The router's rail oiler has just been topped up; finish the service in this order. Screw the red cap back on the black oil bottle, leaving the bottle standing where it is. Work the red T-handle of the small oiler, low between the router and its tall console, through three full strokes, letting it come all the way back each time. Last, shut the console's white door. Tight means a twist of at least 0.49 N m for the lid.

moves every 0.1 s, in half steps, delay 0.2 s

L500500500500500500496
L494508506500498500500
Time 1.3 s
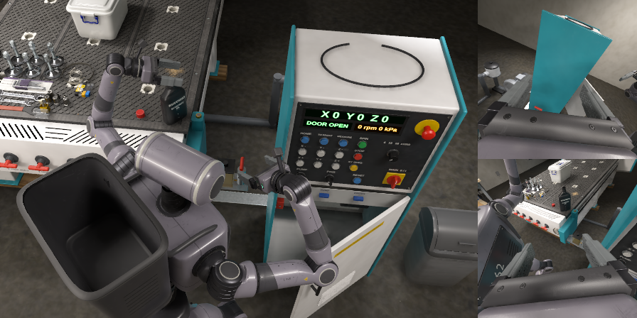C551 R517781471450549571581499558094e567816403 L455766559595527512516487402094e377817545

L487522513499494503493
L473544526499486505500
L460566541497478507496
L448582553495474508500
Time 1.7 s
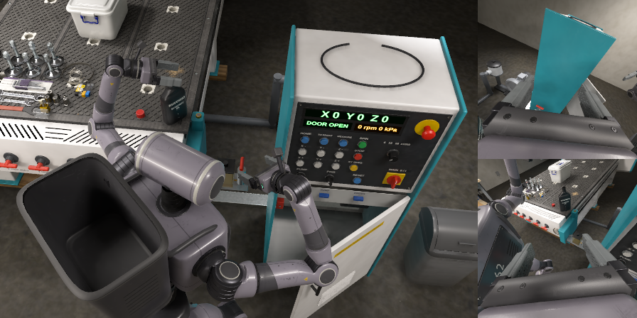C551 R517781471450549571581499558094e567816403 L452770562594529516521487403087e379822544

L443590556496472509496
L443590556497470511500
L442592554497470511497
L440592555496470512500e496558451
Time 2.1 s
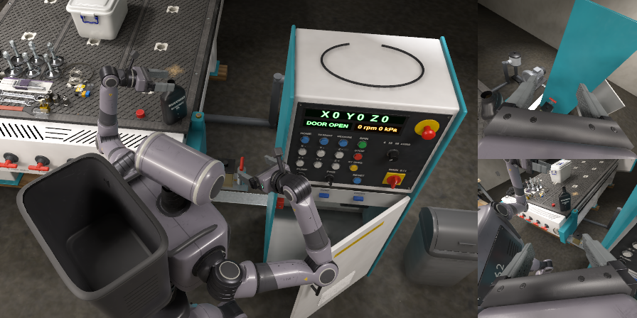C551 R517781471450549571581499558094e567816403 L441789573587535534541486410079e383838538

L441592557496470512496e476548442
L441590557497470511500e478542441
L440592555496470509496
L438592556496470509500
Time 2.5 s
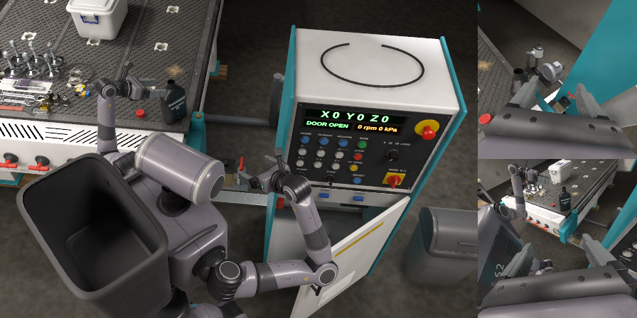C551 R517781471450549571581498558094e567816403 L430806583576542549558488420072e381847530

L437592555496472509500
L439590554497472511500
L439590554497470511500
L442590552496470509500
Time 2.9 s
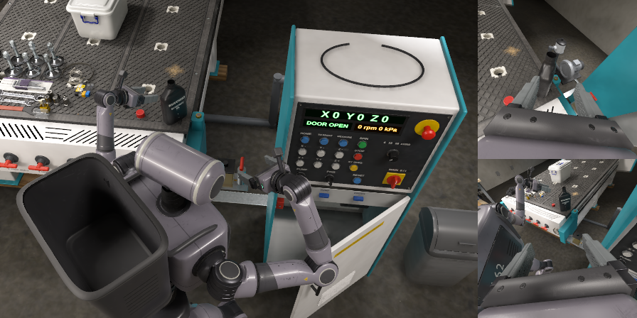C551 R517781471450549571581498558094e567816403 L416826595561548563575490434068e381856519

L448586546496472509497
L452584541498476508497
L455584537498476508497e518520480
L458580535497478507497e521518485
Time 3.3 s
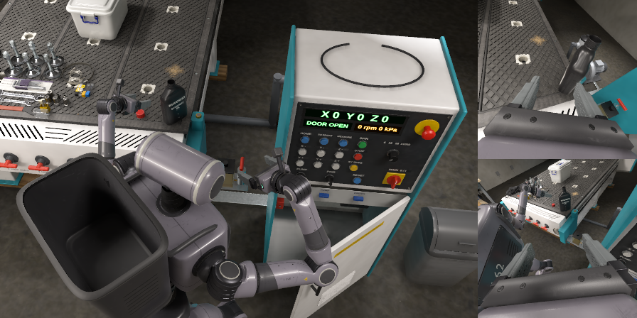C551 R517781471450549571581498558094e567816403 L404845605543553573587495451068e382860511

L462574533497480507500
L469562526499482505500
L477544516500486504500
L487522510
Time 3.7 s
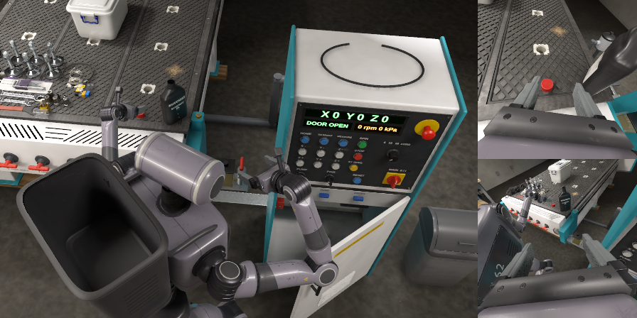C551 R517781471450549571581498558094e567816403 L395862613529557577594499465065e385864508

L495508503
hold
hold
L501502502498500501497
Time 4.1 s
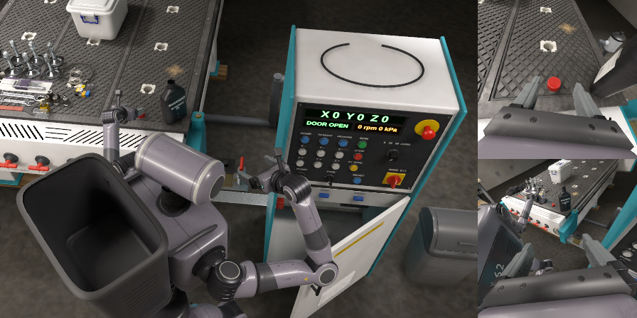C551 R517781471450549571581498558094e567816403 L393866614525557578595500470065e386865507

L502516511
L503530520
L503546528
L506552534
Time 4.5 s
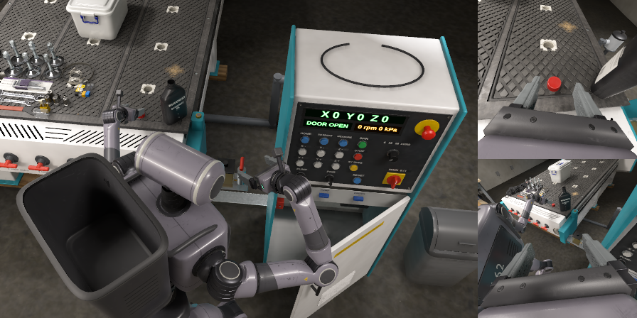C551 R517781471450549571581498558094e567816403 L393868616525558578595500469062e386865508

L509550534
L507542531
L506532525e518500517
L505524520500498500497
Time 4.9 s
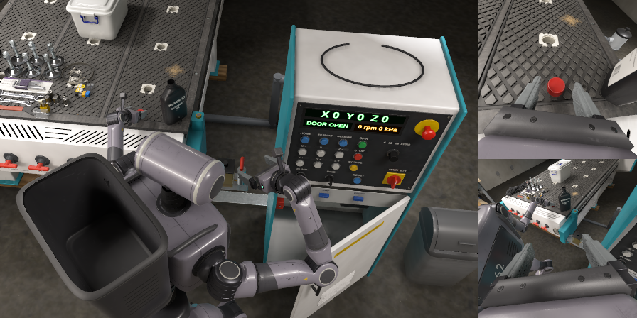C551 R517781471450549571581498558094e567816403 L395879623525558578595500469062e389864511

L504514510
hold
L500500500
L500500500500500500460
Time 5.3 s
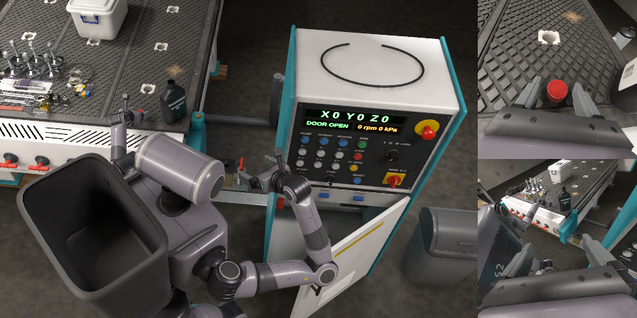C551 R517781471450549571581498558094e567816403 L396883626524558578595500470062e391864514

L500498500500500500460
L500498500500500500490
L500500500500500500490
L500500500500500500490
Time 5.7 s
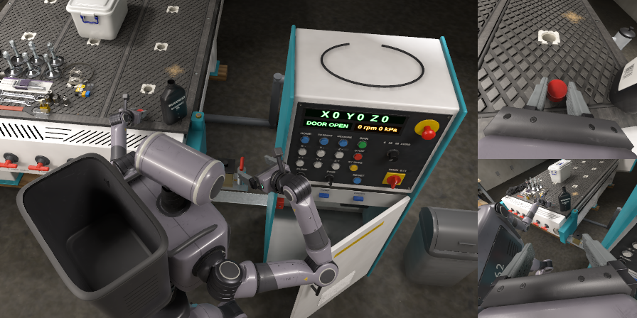C551 R517781471450549571581498558094e567816403 L396883626524558578596500470038e391864513

L500500500
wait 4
L500484500500502500500
L500464500
L500436500500502500500
L502416499500504500500
L503400498502504499500
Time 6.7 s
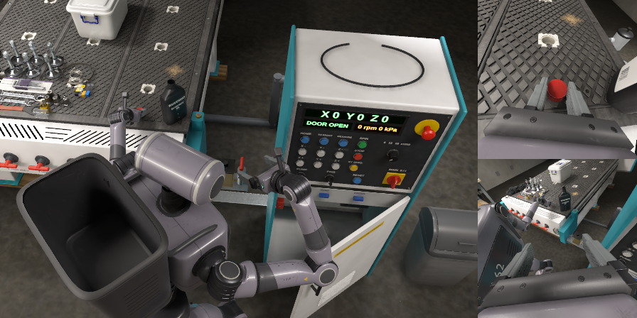C551 R517781471450549571581498558094e567816403 L396879626525557578595500469038e390863514

L507394493502506499500e486478527
L518392487503506498500
L527392483505506497500
L534392479505506497500
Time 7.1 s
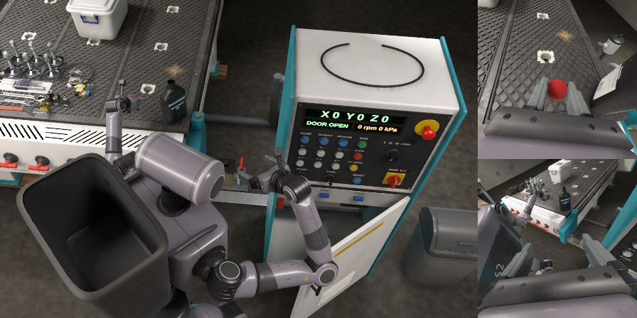C551 R517781471450549571581498558094e567816403 L397857625528557578594500466038e386858520

L537398475508506498500
L547414469508504498500
L556434466507504496500
L565454460505504497500e516504507
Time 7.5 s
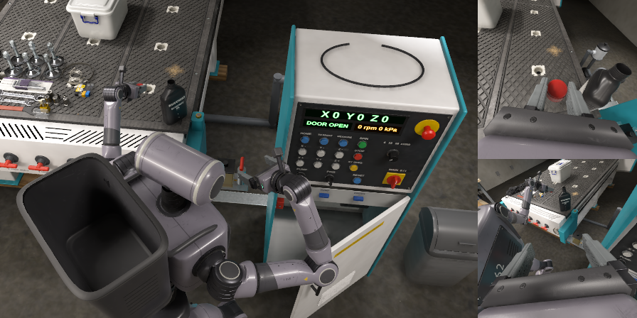C551 R517781471450549571581499558094e567816403 L403837621531553579593500463038e384854524

L571468455505504497500
L572476453505504497500
L567478457506504499500
L553486468
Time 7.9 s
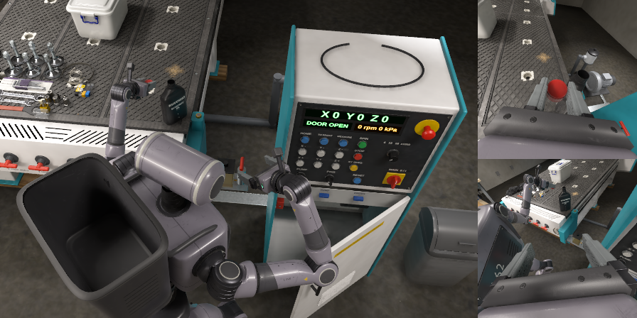C551 R517781471450549571581498558094e567816403 L416826613534549580592500461038e387855525

L534490479503502498500
L515496491
hold
hold
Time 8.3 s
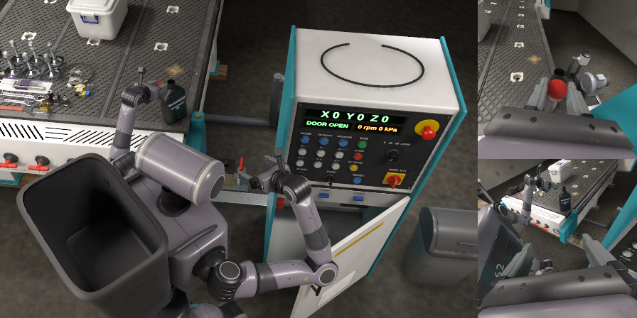C551 R517781471450549571581498558094e567816403 L428822605536545581591500459038e389856525

L500500500
L501500502
L506502513502500499500
L512504528506500499500
L518506541511500495500
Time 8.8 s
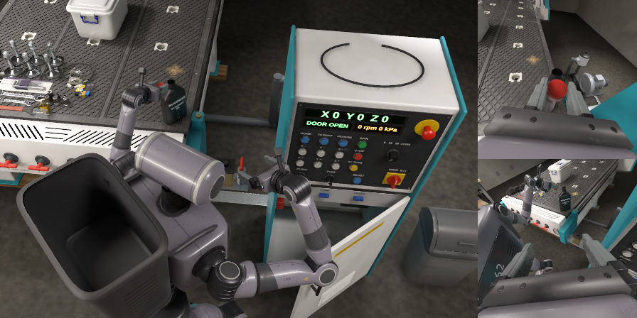C551 R517781471450549571581498558094e567816403 L429822605537545581591500459038e389856525

L521510546513500494500
L521512546511500495500
L519512542510500496500
L515514536e521506504
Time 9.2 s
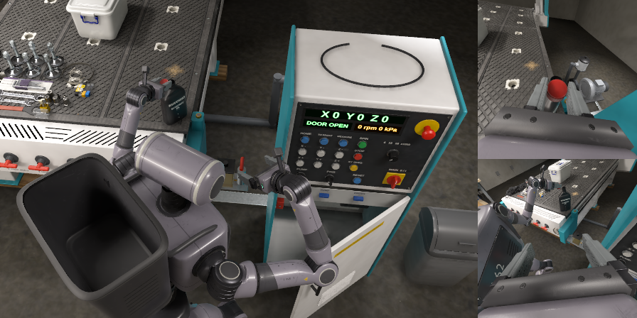C551 R517781471450549571581498558094e567816403 L432823613538539584591500459038e391857526

L511516526e516504504
L510512520498500501500
L505508516492500502500
L505508511483500506500
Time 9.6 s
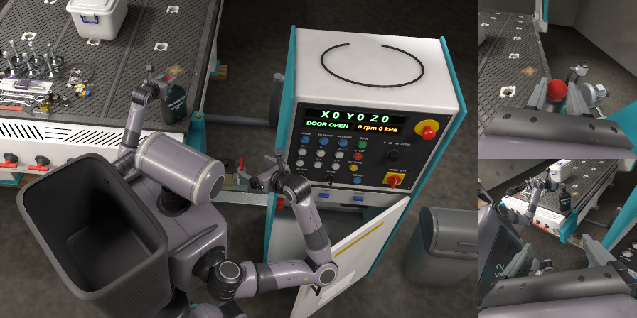C551 R517781471450549571581498558094e567816403 L436827621539535585591500459038e395857527

L501510506474500511500
L499514503472500512500
L498518501475500513500
L500520500485500507500
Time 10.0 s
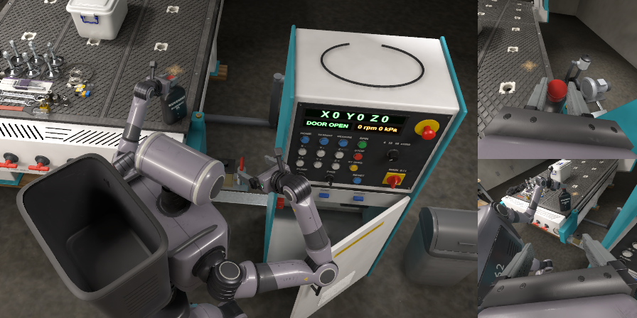C551 R517781471450549571581498558094e567816403 L437828623537546581591500458038e395853532

L500518500
L500512500498498501500
hold
hold
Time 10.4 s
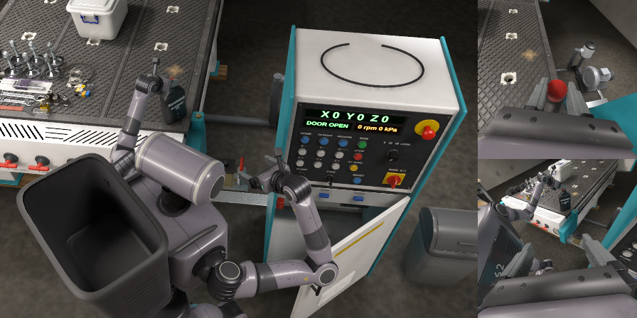C551 R517781471450549571581498558094e567816403 L437831623534557575591500458038e394849536

hold
L500510500498500501524
hold
hold
